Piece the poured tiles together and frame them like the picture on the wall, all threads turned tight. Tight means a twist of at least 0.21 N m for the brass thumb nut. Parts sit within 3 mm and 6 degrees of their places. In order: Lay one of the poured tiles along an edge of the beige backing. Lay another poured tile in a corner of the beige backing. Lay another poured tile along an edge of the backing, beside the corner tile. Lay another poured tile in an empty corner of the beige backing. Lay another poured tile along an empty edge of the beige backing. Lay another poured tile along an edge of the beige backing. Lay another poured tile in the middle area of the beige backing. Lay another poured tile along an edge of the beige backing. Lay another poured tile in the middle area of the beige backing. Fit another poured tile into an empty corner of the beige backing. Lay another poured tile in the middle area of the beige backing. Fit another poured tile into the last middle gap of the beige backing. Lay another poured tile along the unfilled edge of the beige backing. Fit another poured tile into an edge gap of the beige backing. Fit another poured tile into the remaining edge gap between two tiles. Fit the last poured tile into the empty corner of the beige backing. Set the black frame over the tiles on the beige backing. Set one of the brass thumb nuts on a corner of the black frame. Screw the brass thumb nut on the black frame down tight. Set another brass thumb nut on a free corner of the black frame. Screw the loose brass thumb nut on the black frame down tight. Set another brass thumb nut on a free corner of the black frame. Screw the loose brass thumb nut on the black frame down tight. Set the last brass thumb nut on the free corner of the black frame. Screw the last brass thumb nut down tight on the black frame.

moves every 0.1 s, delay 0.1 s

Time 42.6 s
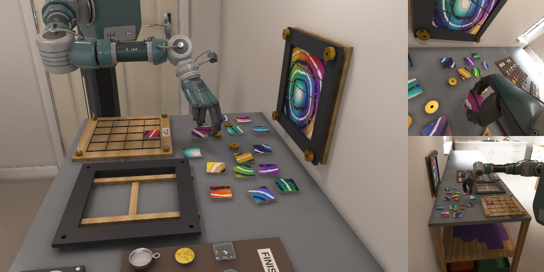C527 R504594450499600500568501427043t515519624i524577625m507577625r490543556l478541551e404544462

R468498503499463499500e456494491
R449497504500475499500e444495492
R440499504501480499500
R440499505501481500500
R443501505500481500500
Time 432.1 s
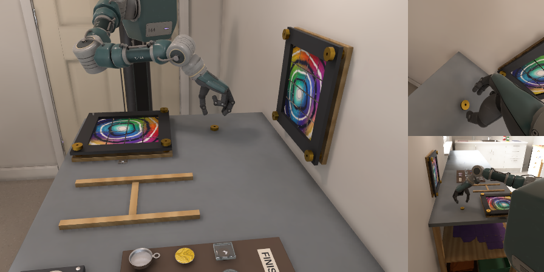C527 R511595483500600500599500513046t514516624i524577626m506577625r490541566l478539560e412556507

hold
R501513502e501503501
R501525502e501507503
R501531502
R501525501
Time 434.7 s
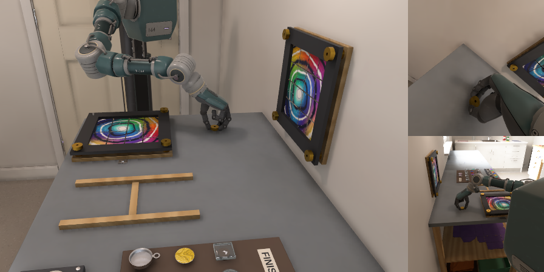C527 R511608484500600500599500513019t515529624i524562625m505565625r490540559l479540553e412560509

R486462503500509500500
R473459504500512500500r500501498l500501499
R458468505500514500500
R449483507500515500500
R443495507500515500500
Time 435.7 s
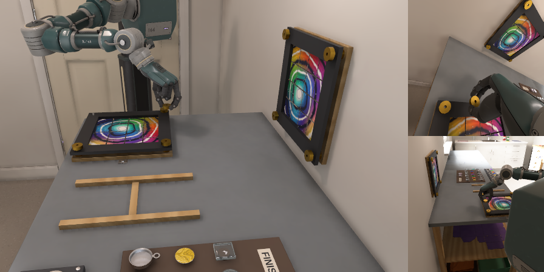C527 R470591487501600500595500470019t515529624i524562625m505565625r490542556l478541551e370545514

R442500507500514501500
R442499507500514501500
R443500507501514500500
R442500507500514500500
R442500507500514500500
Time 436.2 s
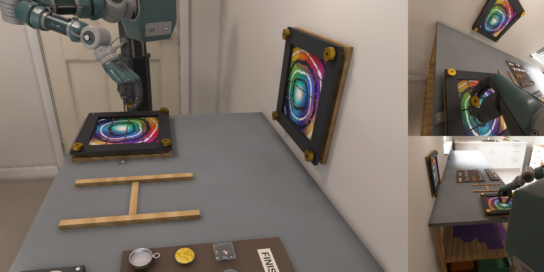C527 R440591489501600500585500447019t515529624i524562625m505565625r490542556l478541551e347523530

R442500507500514501500
R444499506501514501500e487462538
R448501506501514500500
R460506505500514500500
R473512504500513500500
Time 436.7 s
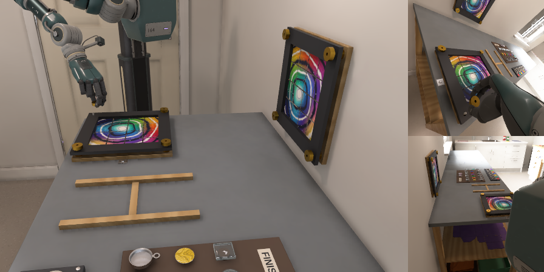C527 R412592491501600501569500428019t515529624i524562625m505565625r490542556l478541551e339501548

R488510502500509500500
Rt500516495i498492497m501490496r500501499l500501499
hold
R501500501
hold
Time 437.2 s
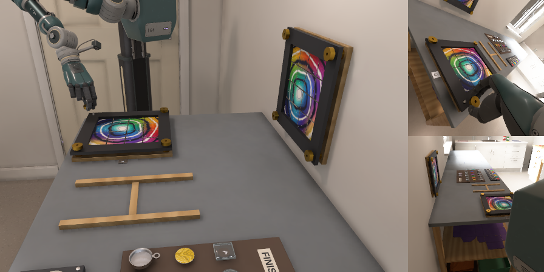C527 R407595491501600500561500421019t515529624i524561625m507565625r490543556l478542550e337501552

R504502504500500501500
R509506508
R511508509
R507506506499500501500
R503505503
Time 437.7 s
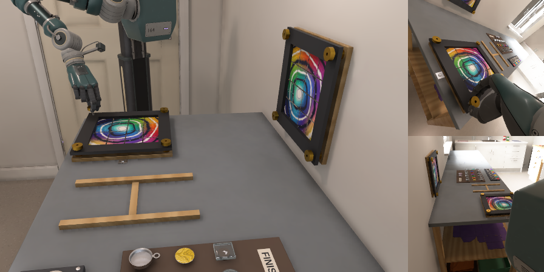C527 R410597494500600500561500421019t514529624i524561625m507565625r490543555l478542550e336504551

R501504501
R500505501
R500505501
R501505501500505500500
R500503501501514500500
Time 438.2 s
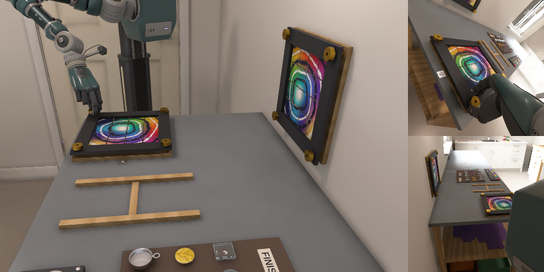C527 R410600494499600500561500421019t514529624i524561625m507565625r490543555l478542550e336506550

R500501501501525500500t502517495i499494498
R500501501500533500500
R500501501499537500500
R500501500499538500500
R500501501500531500500
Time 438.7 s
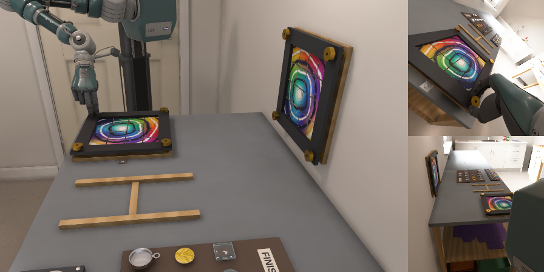C527 R411600493499600500518500402019t514529624i524561625m507565625r490543555l478542550e336514547

R500501501500517500500
Rt503516496m499489496
hold
hold
R500498502
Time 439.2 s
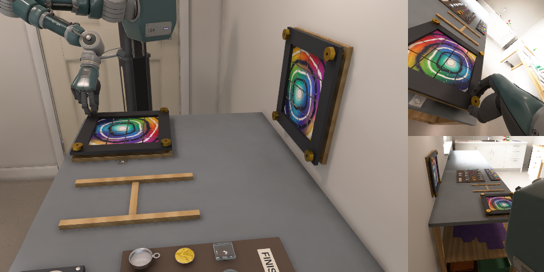C527 R410600493499600499496499400019t515529624i524561625m507565625r490543555l478542550e339518542

R500496502
hold
hold
hold
R500499502
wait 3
Rt501510497i499495499m500493497
Rt500502500i500499500m500499500
Rt500499500i500501500m500501500
Rt500498500i500501500m500501500
Rt500498500i500502500m500502500
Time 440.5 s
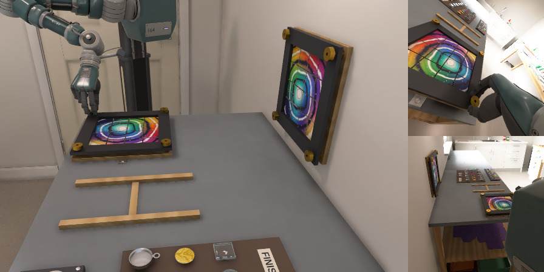C527 R410599493499600500497500400022t516528625i524564626m507567626r490543555l478542550e338518542

Rt500498500i500502500m500502500
Rt500493500i500509499m500507499r500498502l500499502
Rt500489500i499514499m500510499r500499504l500499503
Ri499511500r500498507l501498506
Rm500504500l501499503
Rl500500502
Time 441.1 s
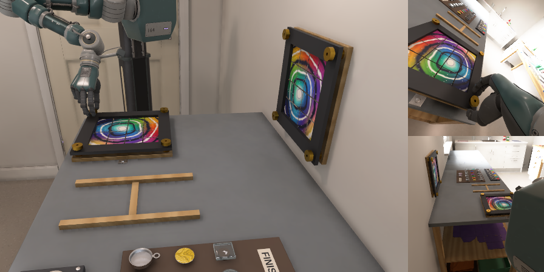C527 R410599493499600500496500400044t516518624i524577625m507577625r490541560l478540554e338518542

Rr500500502l501499503
R501500498t499500500r500500502
R500501492r500500502
R501502487r500500502l500500502
R504501485
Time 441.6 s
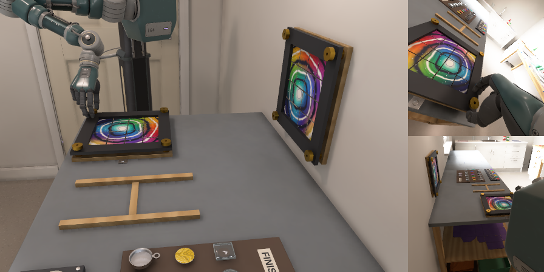C527 R410600491499600500496500400047t515516624i524578625m507578625r490540565l479539558e339518542

R508500486
R507499486t501503500
R505499486t502508500
R499499487t501510500
R494499488t498512499
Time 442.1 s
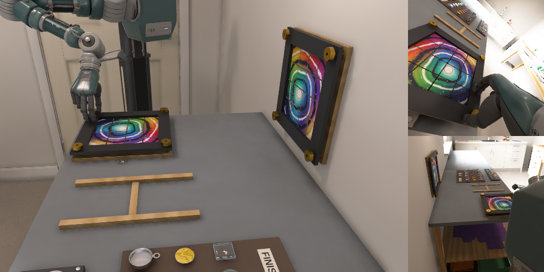C527 R413600485499600500497500400054t518509625i524578625m507578625r490540566l479539560e341521538

R490499492t496511499
R487499496t494509499
R486499502t492505499
R488499507t492501499
R492500512t493496500
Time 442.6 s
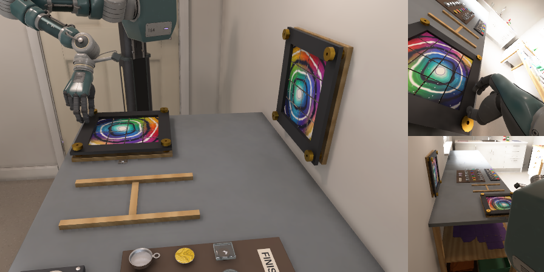C527 R409600482499600500496500400038t517525623i524578625m507578625r490540566l479539560e340519539

R496500514t495492501
R500500515t497489501
R505501514t499486502
R510501512t503484502
R514501508t505484502
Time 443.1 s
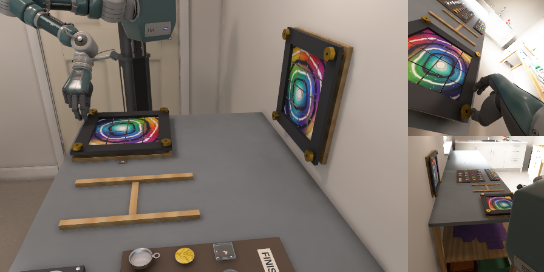C527 R407600486499600499496499400040t506523623i524578625m507578625r490540566l479539560e338517542

R516500503t509488502
R514500498t512495501
Rt512502501
Rt508506500
Rt502507500
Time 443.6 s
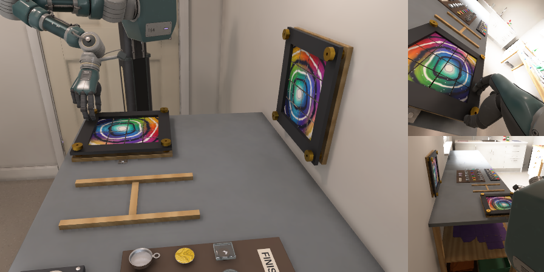C527 R413600487499600500497500400056t517507625i524578625m507578625r490540566l479539560e341520539

Rt498508500
Rt496507500
R500499500t496508500
R501499496t495508499
R502499491500500500500t495508499
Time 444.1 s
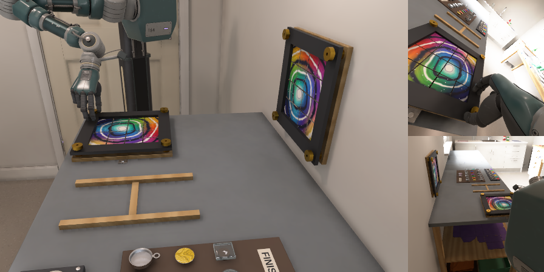C527 R413600487499600500496500400051t518512625i524578625m507578625r490540566l479539560e341520539

R500499488t495509499
R495499488t494509499
R491500492t494507499
R487499496t493505499
R487500501t492500499
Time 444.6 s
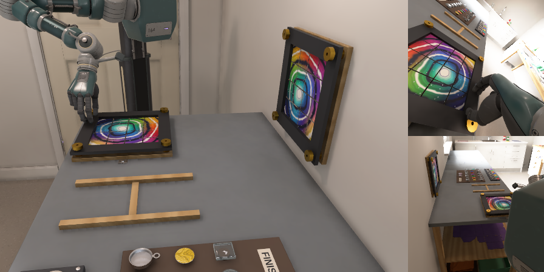C527 R412600482500600500496500400041t517522624i524578625m507578625r490540566l479539560e341520538

R488500506t494497500
R492500510t497494500
R495500512t499492501
R500500514t500490501
R505500514t502488502
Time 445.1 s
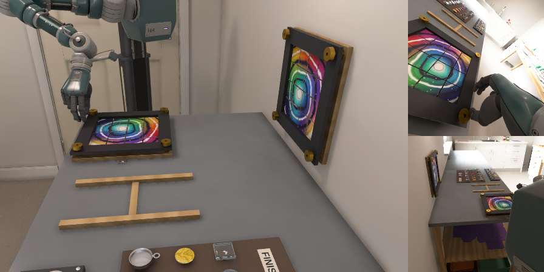C527 R406600484499600500496500400039t510524623i524578625m507578625r490540566l479539560e339517542

R510500512t504488502
R513500508t507490501
R515500502t510494501
R514499496t511499501
R511499491t508504500
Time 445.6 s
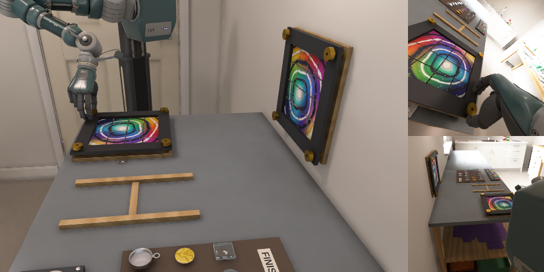C527 R411600488499600500497500400056t513507624i524578625m507578625r490540566l479539560e339518541

R507499489t505507500
R501500489t502508500
R496499490t499508500
R492499493t497506500
R489499496t495505499
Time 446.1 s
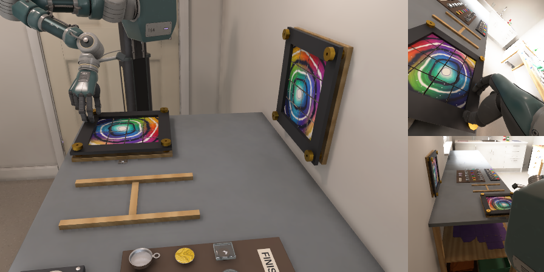C527 R412600483499600500497500400048t522515625i524578625m507578625r490540566l479539560e341520537

R487500501t493503499
R487500505t491501499
R490500510t490497500e494498511
R494501514t490493501e494498510
R499501516t492489501
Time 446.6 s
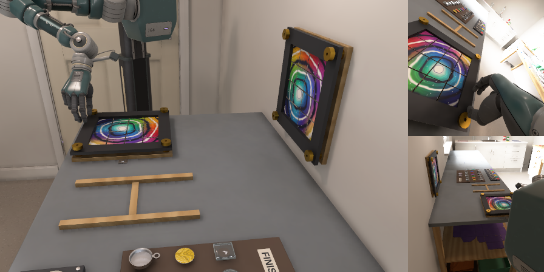C527 R407600483500600500496500400037t516526623i524578625m507578625r490540566l479539560e339518541

R504501516t495486502
R509501513t500485502
R513501509t504486501
R515500504t508491501
R515500498t510496501
